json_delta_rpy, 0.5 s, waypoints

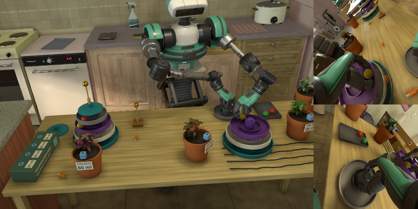R 368 147 39, 1 0 -100, 75 66 1, 43, tips 15 16 124, 24 73 125, 6 75 125, -10 40 66, -22 39 59. L 573 116 128, 0 0 -100, -5 100 0, 45, tips 15 -16 125, 24 -76 125, 6 -77 126, -10 -40 62, -22 -40 57. Base. Camera 1609 -597 918, -83 21 -51, 27 96 -5

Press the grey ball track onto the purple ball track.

{"right": {"position": {"x": -0.3, "y": -1.6, "z": 20.7}, "rotation": {"roll": 0.0, "pitch": 0.0, "yaw": -0.7}, "grip": 0.25, "thumb": {"thumb_x": 4.0, "thumb_y": 42.5, "thumb_z": -14.7}, "index": {"index_x": -2.0, "index_y": -20.7, "index_z": -5.6}, "middle": {"middle_x": -0.7, "middle_y": -22.2, "middle_z": -8.1}, "ring": {"ring_x": 0.0, "ring_y": -0.1, "ring_z": -5.1}, "little": {"little_x": 0.7, "little_y": 0.1, "little_z": -4.6}}, "left": {"position": {"x": -12.6, "y": 18.2, "z": 35.6}, "rotation": {"roll": 0.0, "pitch": 0.0, "yaw": 8.2}, "grip": 0.57, "thumb": {"thumb_x": 0.0, "thumb_y": 5.0, "thumb_z": 0.0}, "index": {"index_x": -1.0, "index_y": -6.0, "index_z": 0.0}, "middle": {"middle_x": 0.0, "middle_y": -5.0, "middle_z": 0.0}, "ring": {"ring_x": 0.0, "ring_y": -0.1, "ring_z": 3.3}, "little": {"little_x": 1.0, "little_y": 1.1, "little_z": 2.4}}, "base": {"forward": 0.1, "left": 0.1, "turn_left": 0.0}}
